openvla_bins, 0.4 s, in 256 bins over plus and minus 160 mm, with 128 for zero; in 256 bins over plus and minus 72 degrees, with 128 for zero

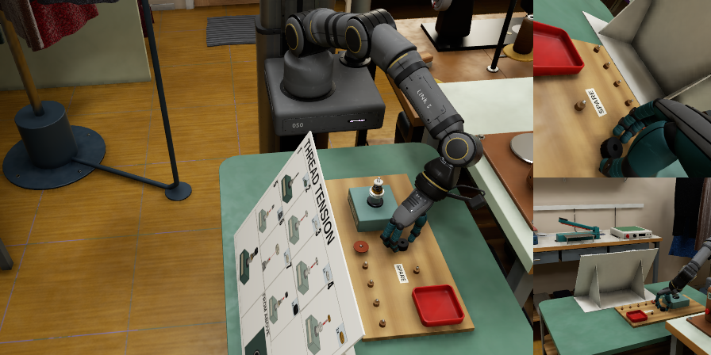R 271 128 1062, 2 74 68, -90 31 -31, 30, tips 13 18 105, 20 60 105, 5 60 105. Base. Camera 840, -2 -74 -67

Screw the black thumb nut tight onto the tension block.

128 128 129 128 128 128 64 128 132 128 128 124 128 128 124 128 128 128 128
